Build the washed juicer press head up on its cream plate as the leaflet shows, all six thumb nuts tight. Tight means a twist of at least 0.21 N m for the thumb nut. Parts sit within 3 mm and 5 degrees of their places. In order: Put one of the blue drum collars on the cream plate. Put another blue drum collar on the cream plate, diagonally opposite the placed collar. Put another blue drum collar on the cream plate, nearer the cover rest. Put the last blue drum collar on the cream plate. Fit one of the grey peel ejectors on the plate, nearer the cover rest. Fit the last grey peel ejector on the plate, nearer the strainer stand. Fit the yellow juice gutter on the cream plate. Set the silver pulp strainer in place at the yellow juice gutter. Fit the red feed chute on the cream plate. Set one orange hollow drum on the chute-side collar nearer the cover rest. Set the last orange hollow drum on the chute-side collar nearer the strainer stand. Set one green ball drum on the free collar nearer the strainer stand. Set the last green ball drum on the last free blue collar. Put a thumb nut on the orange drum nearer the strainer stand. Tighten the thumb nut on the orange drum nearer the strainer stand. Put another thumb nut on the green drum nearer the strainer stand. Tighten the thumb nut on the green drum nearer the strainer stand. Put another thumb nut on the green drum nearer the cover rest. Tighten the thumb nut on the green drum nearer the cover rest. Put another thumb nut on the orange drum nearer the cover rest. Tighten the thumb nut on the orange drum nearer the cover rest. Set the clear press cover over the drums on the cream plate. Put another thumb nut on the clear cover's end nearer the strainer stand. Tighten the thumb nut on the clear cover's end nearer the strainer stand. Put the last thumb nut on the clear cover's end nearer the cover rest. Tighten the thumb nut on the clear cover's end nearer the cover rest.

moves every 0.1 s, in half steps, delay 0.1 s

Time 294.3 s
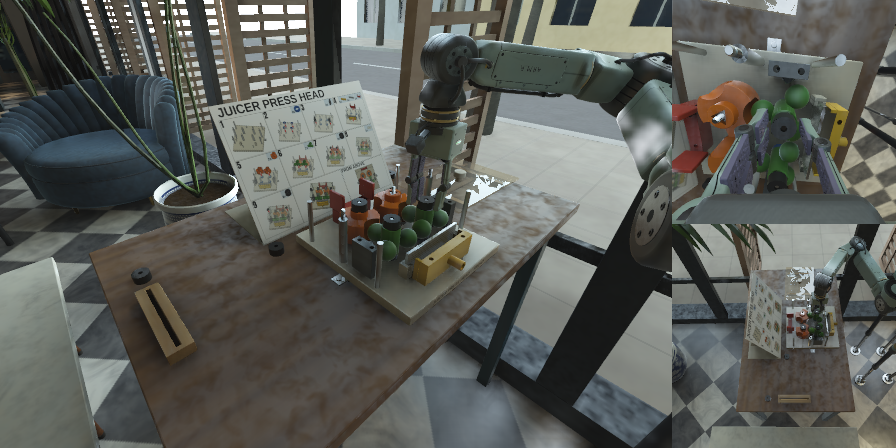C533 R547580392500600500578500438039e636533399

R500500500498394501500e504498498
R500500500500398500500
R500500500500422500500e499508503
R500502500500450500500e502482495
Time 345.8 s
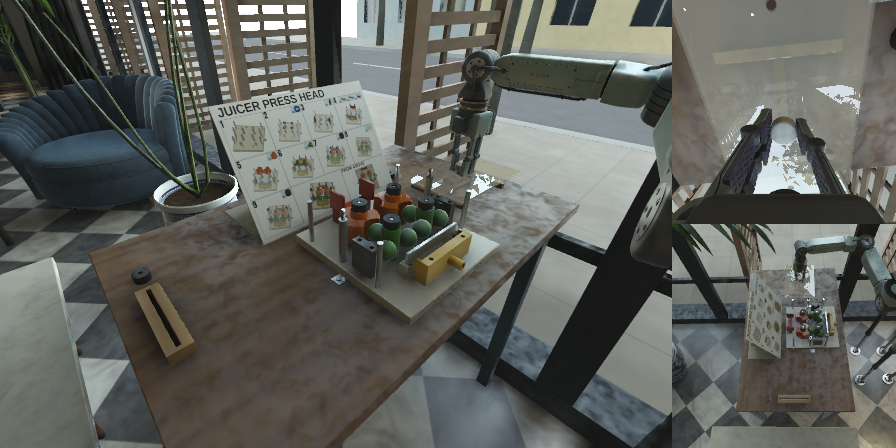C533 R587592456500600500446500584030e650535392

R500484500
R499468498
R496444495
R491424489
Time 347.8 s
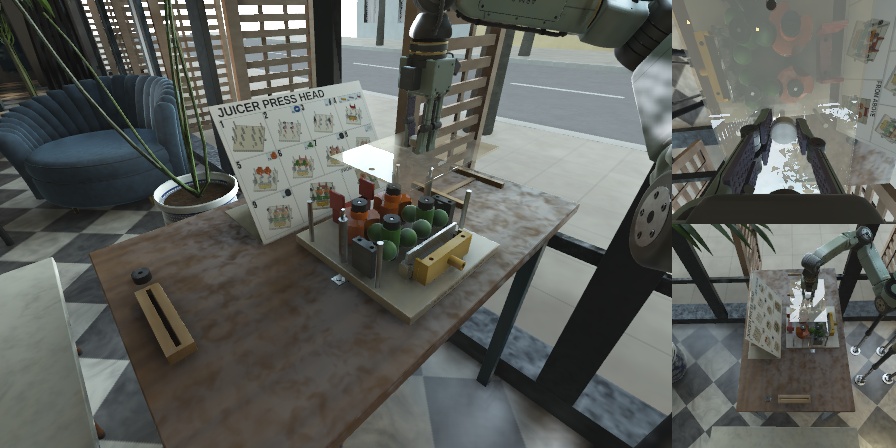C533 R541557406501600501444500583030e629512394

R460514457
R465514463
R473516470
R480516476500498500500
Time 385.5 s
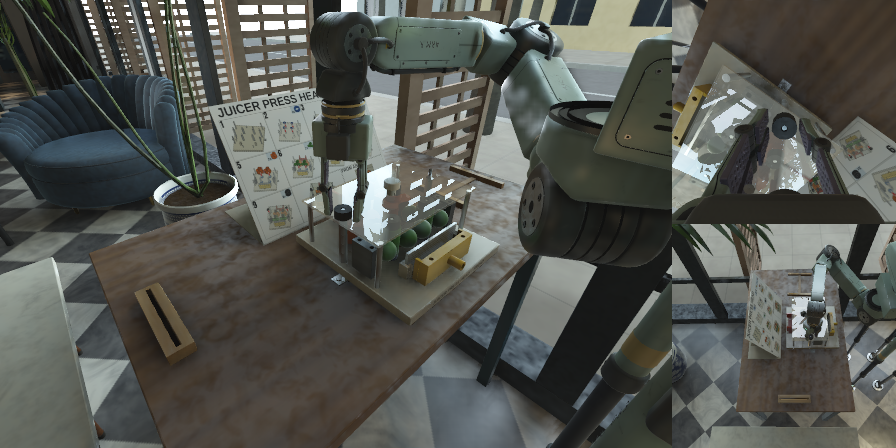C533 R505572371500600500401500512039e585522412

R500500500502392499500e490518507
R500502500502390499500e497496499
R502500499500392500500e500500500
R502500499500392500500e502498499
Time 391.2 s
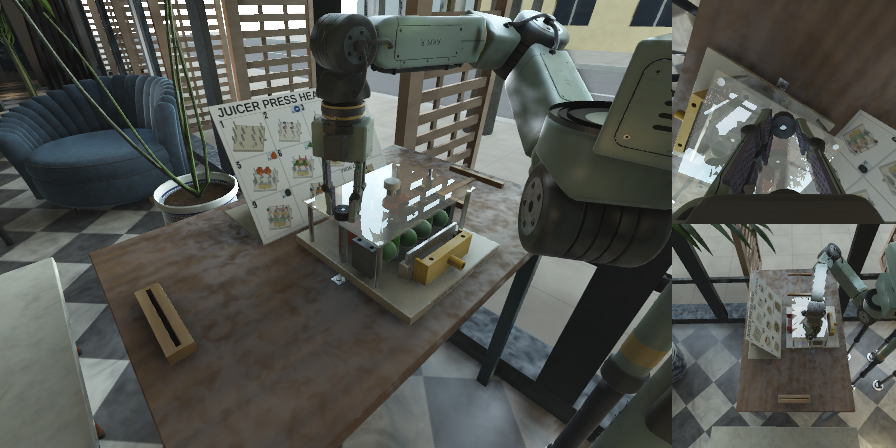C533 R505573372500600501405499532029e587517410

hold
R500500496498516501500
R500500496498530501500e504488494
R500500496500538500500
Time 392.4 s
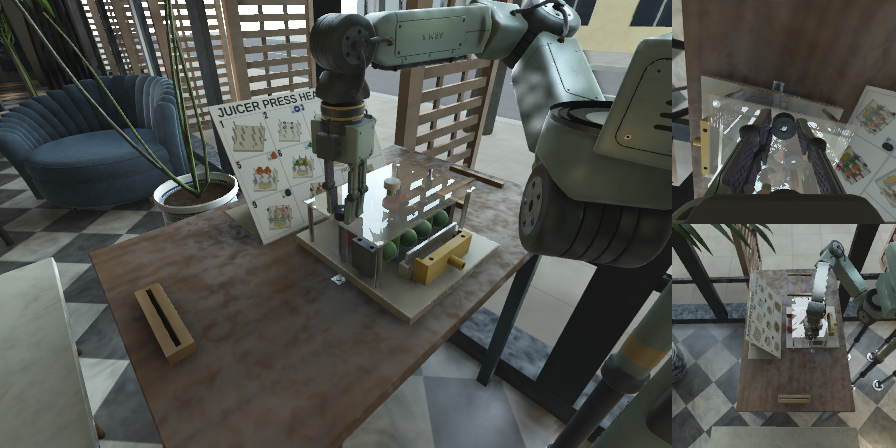C533 R505573371500600500419500559034e587513407

hold
hold
hold
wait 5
R500488500
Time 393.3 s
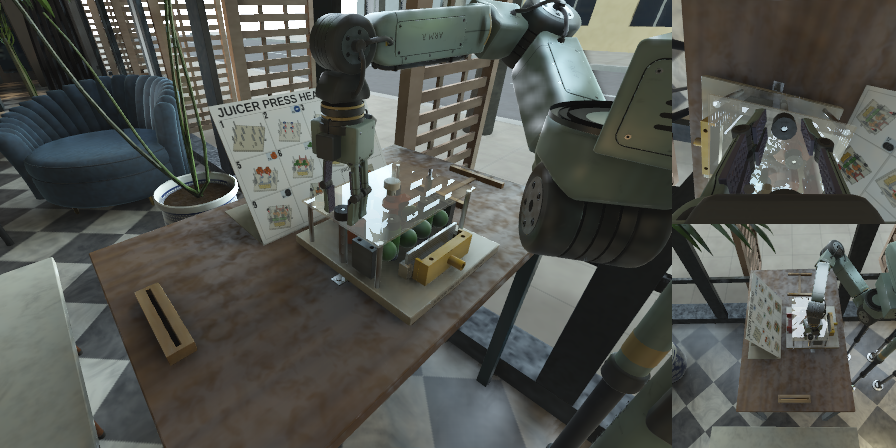C533 R505573371500600500419500559044e587512407

R501474502500500500509
R505462511498502501500
R510456526e522502496
R519458555498504501500e538510496
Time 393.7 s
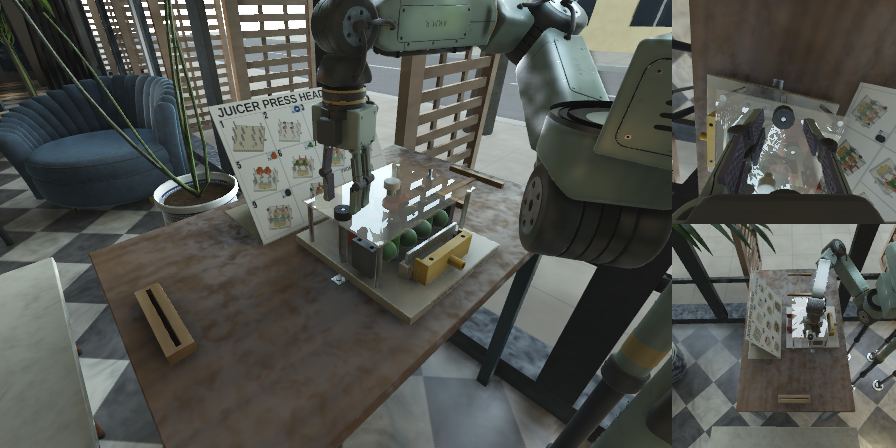C533 R505567373500600500420500559053e589511406

R528462580498508501500e550518495
R534470594498510501500
R537476600496510502500
R538482602496508502500
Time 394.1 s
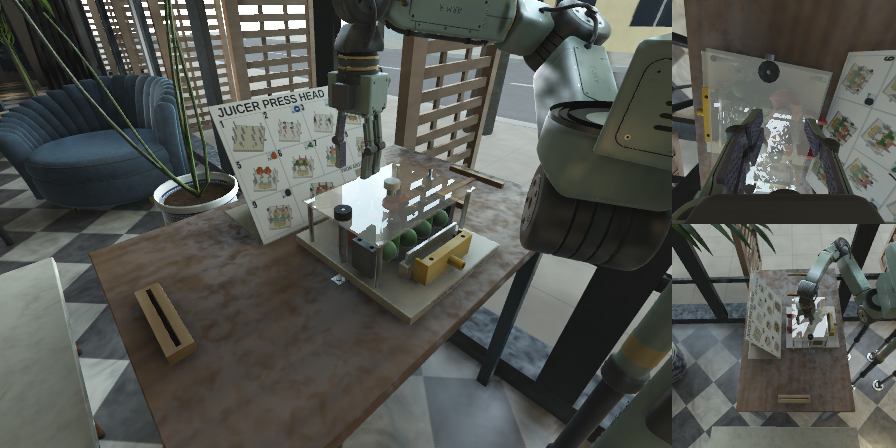C533 R512559390498600498423500564053e599515405

R537486604499508503500
R537490604499510503500
R537492604499510503500e522522499
R537496604499510503500
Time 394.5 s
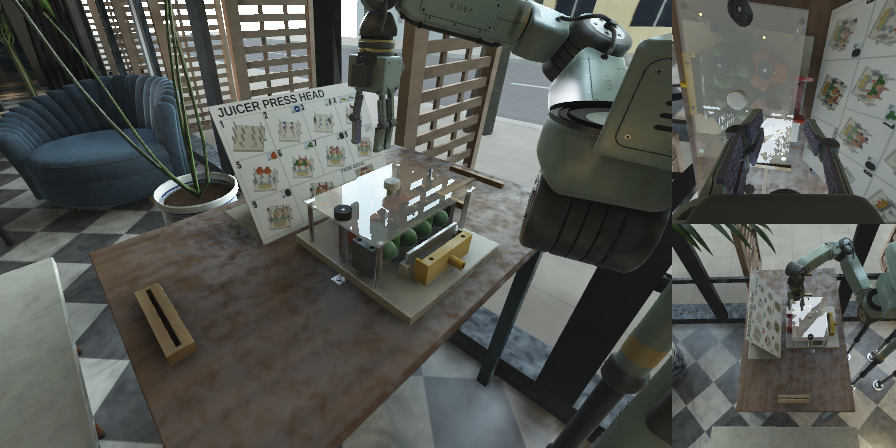C533 R520556413496600495428500569053e608519404

R537500604498510501500
R537504604498508501500e508496494
R538508606501510502500e502488495
R539512605501510502500e497494499
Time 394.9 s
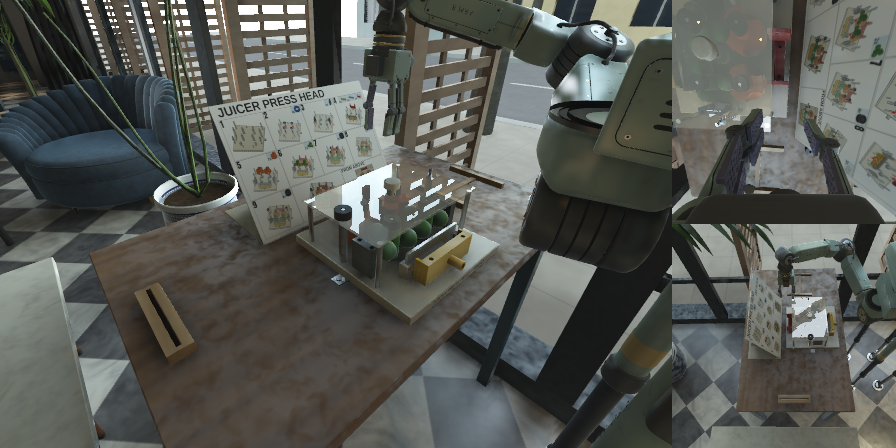C533 R528556435494600493432501574053e610522404

R537516604499510503500e491512509
R535524605499510503500
R535534601501508502500
R532546593501508502500
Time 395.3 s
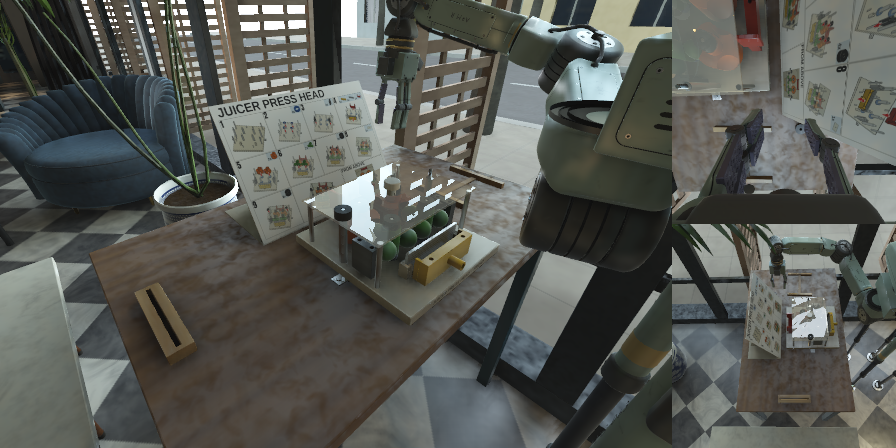C533 R536560457491599491438501578053e608524405

R528558586502508504500
R522576567501506502500
R514586544502504499500
R506588522
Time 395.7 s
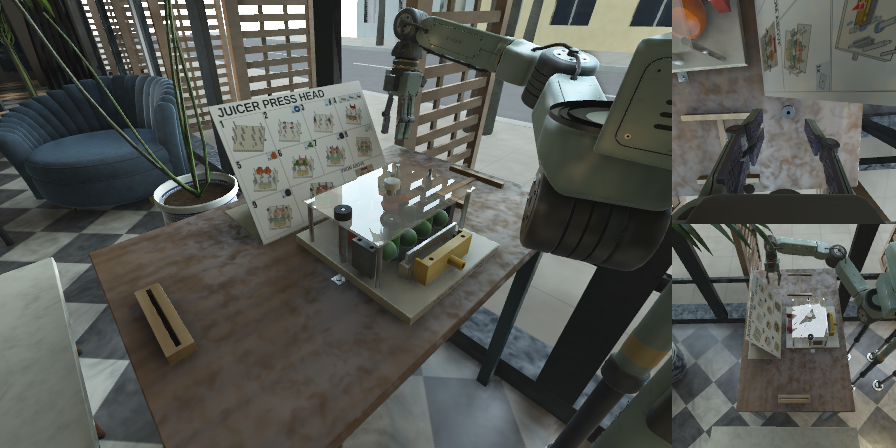C533 R542574473489599490442501581053e604531409

R501582506
R498568501
R498554501
R498534501
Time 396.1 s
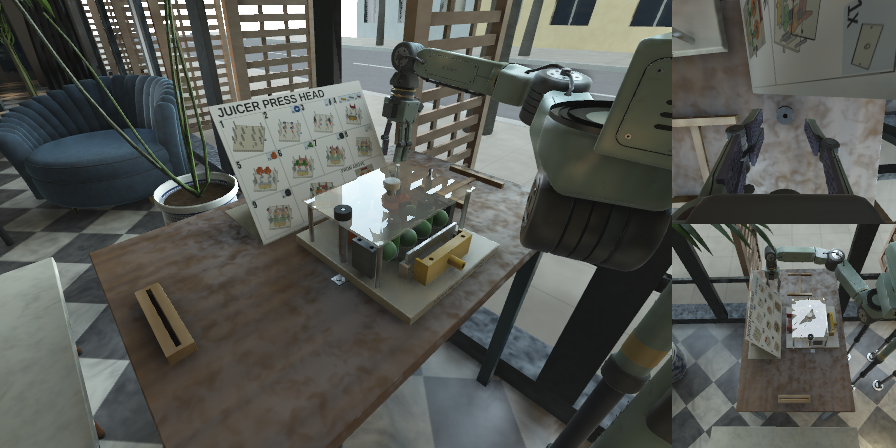C533 R543590475489599492442501581053e605539410

R500520500
R500510500
R500506500
R500504500
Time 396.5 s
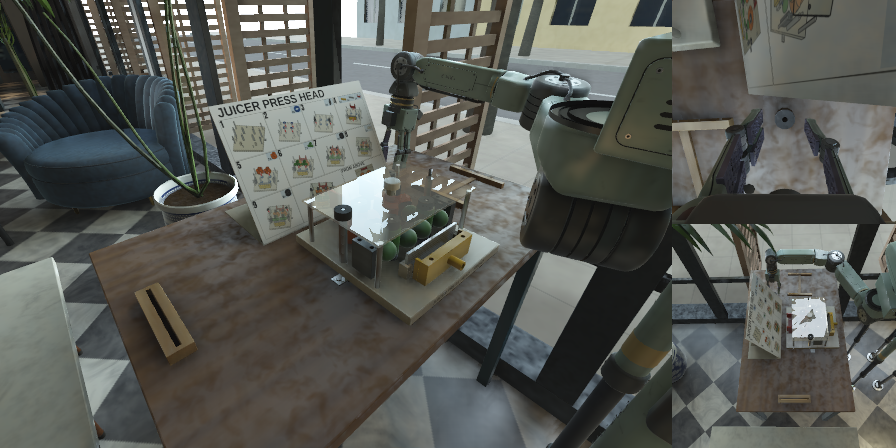C533 R543594475489599492442500582053e606542410

R500504500
R500504500
R499504498
R499504498
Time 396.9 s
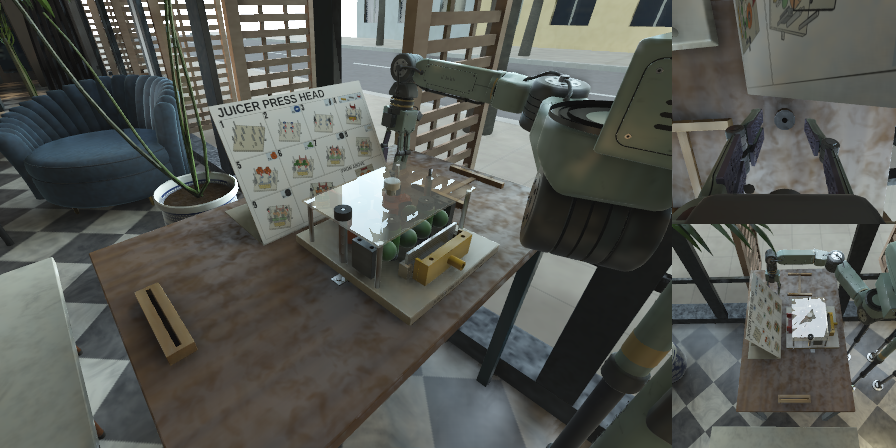C533 R543595475489599492442500582053e606542410

hold
R501502502
hold
R500500500
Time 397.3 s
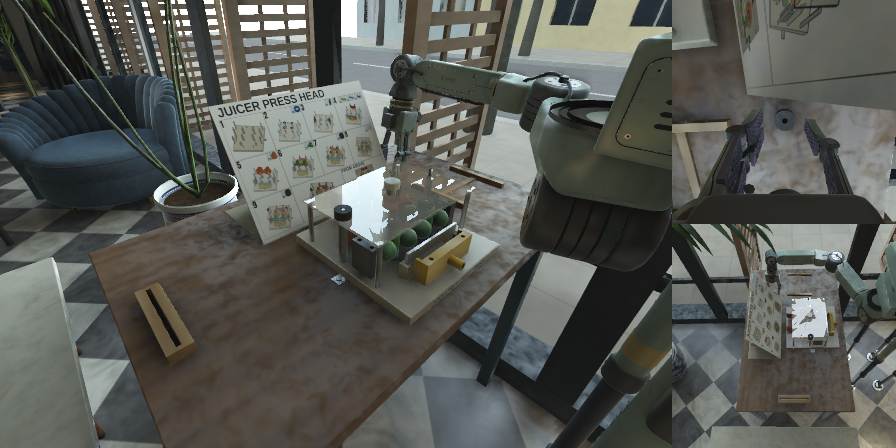C533 R543595475489599492442500582053e606542410

hold
R500500500501500502492
R500508500501502502500
R501518502
R502526504500502500500
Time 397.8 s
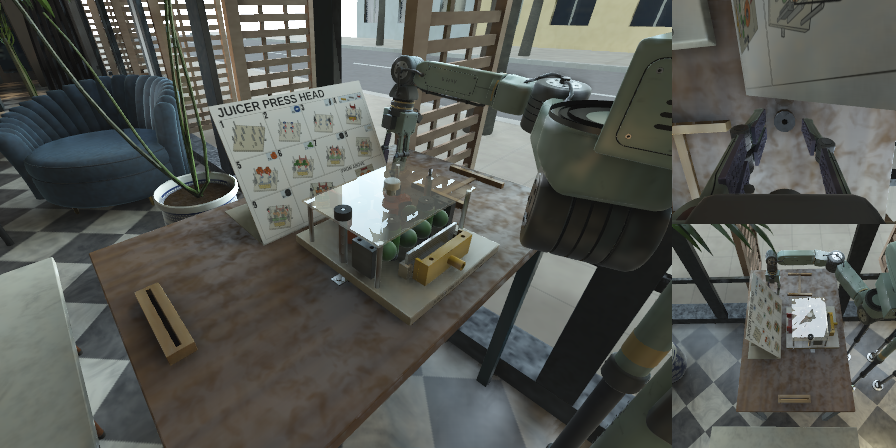C533 R543597475488599492443500582045e607543410

R502528504500502500500
R501522502
R500512500
hold
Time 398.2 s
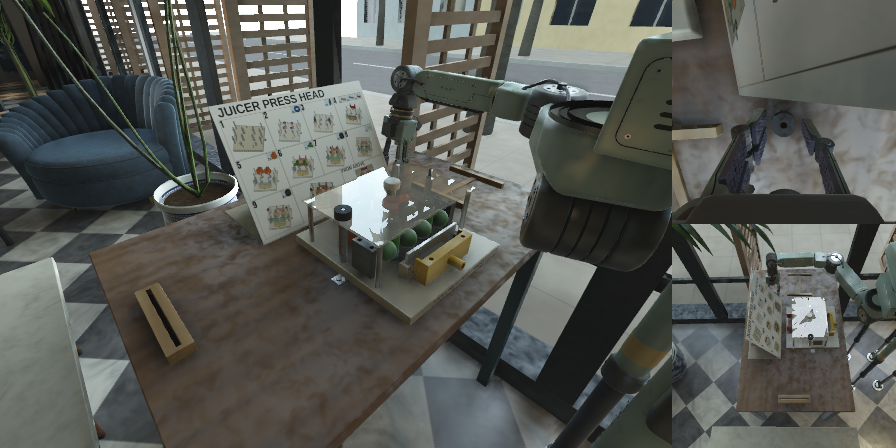C533 R543602476488599492443500582045e607546410

R500502500
hold
hold
R500500500500502500475
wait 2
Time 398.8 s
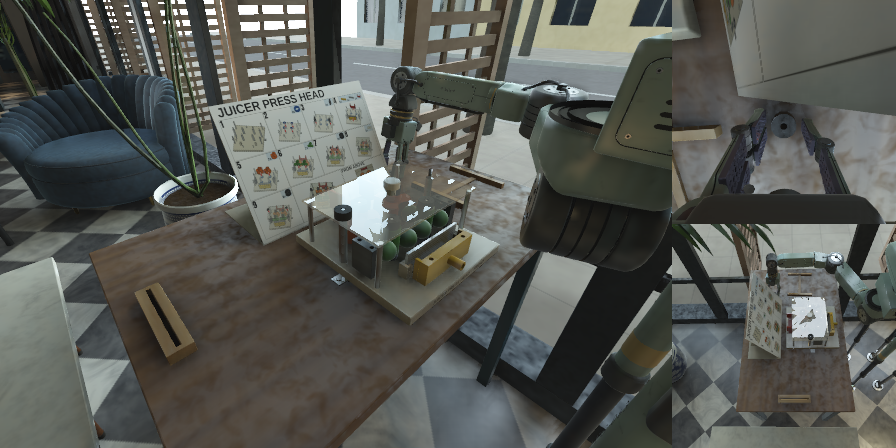C533 R543602476488599492444500583045e607546410

hold
hold
hold
hold
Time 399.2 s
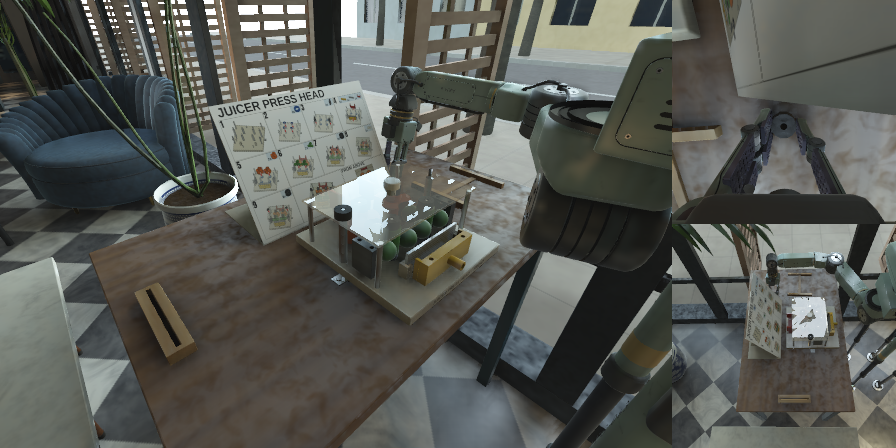C533 R543602476488599492444500583029e607546410

hold
R500498500
R500494500
R500490500
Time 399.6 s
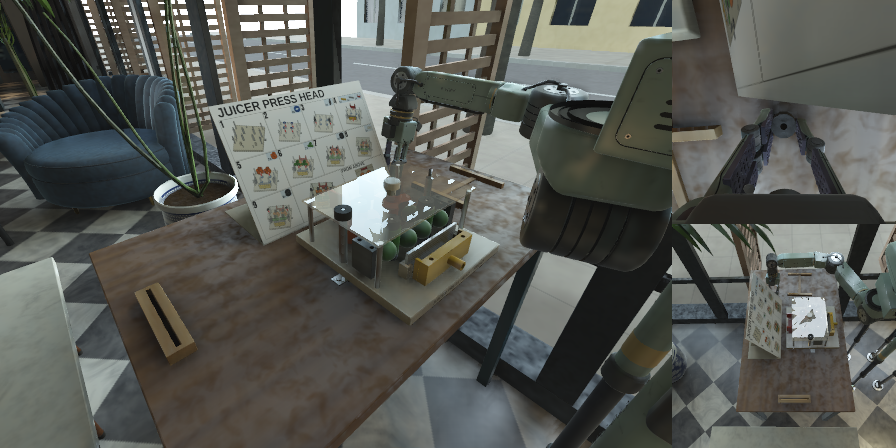C533 R543602476488599492444500583029e607546410

R500482500
R500476500
R500478500
R500486500
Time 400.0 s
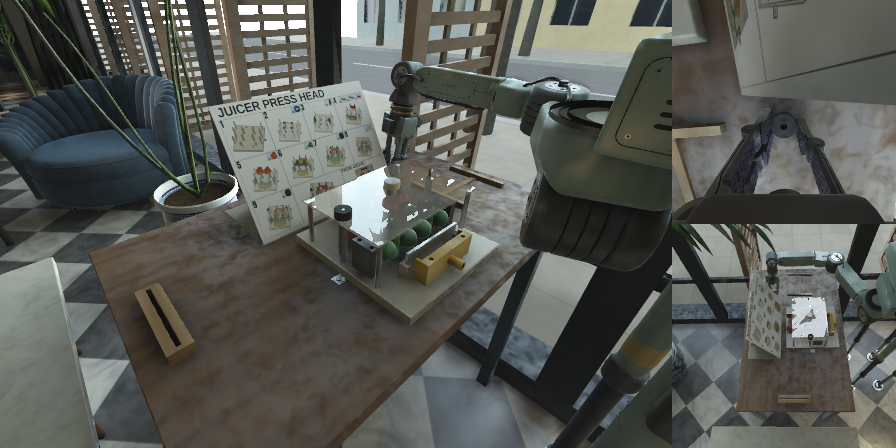C533 R543599476488599493444500583029e607544410

R500494500
R500498500
hold
hold
R500488500
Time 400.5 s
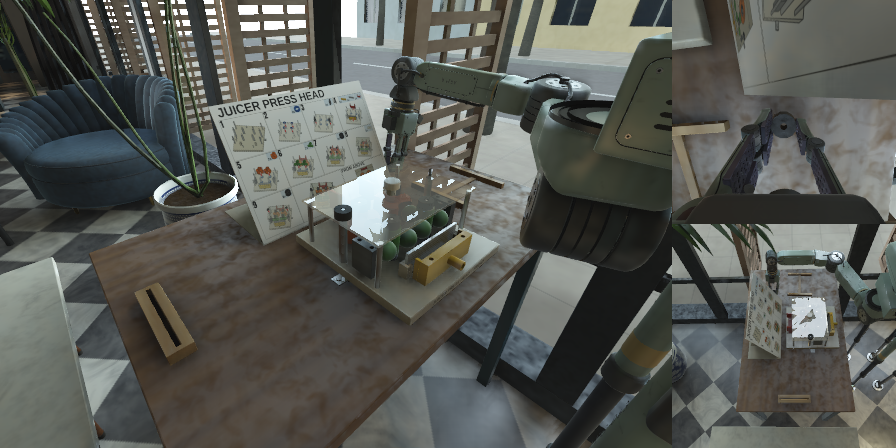C533 R543597476488599492444500583029e607543410

R500472500
R500450500
R501438497500496500500
R501442488500478500500
